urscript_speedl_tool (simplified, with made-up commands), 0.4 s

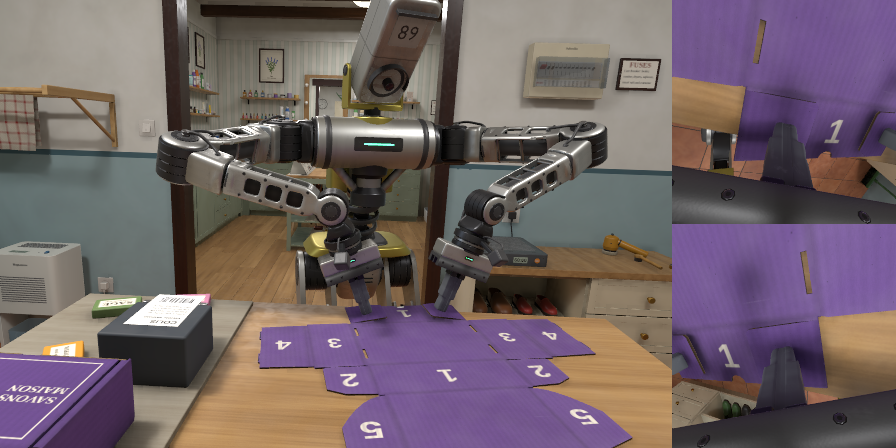R 67 334 808, 34 94 5, -93 34 -14, 0. L 221 334 832, -34 94 -6, -93 -34 -15, 0. Base. Camera 355, 1 21 98, 100 -3 0

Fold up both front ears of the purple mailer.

right: speedl(in_tool([0.007, 0.023, -0.104, -0.27, 0.02, 0.04]), a=5)
right: rq_move(255)
left: speedl(in_tool([0.018, -0.033, -0.105, 0.28, -0.02, 0.06]), a=5)
left: rq_move(254)
set_base([0.000, 0.000, 0.000])
